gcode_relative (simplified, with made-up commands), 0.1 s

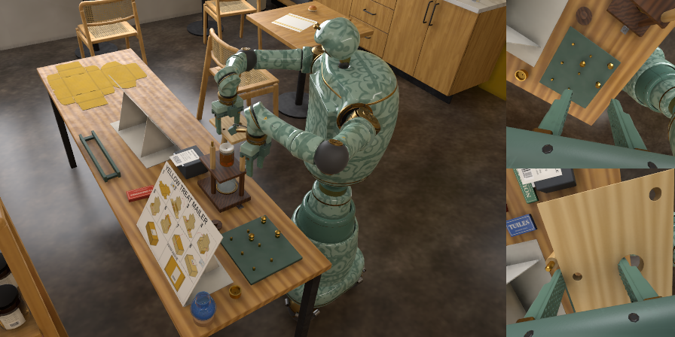R 467 -11 330, 0 -1 -100, -91 -42 1, 66. L 399 246 339, 0 1 -100, -70 -71 0, 48. Base. Camera 599 1345 1292, -13 -75 -65, -99 14 4

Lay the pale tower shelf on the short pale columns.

T1 G91 G1 X10.9 Y5.3 Z-2.2 A0.0 B0.0 C0.0 S60.0
